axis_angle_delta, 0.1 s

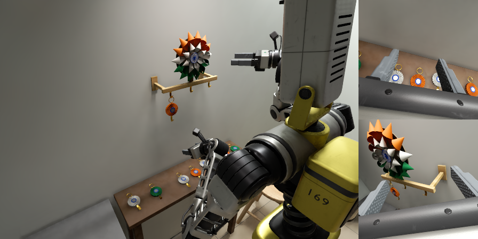R 416 -126 593, 80 60 -7, 60 -80 -2, 110. L 453 64 199, 84 -2 -55, 2 -100 6, 68. Camera -160 530 801, 72 -47 -50, -55 -83 -1

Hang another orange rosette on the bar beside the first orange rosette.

right position: 0.0 0.0 0.0
left position: 0.3 -1.3 -4.0; rotation: 0.07 0.99 -0.10 10.1
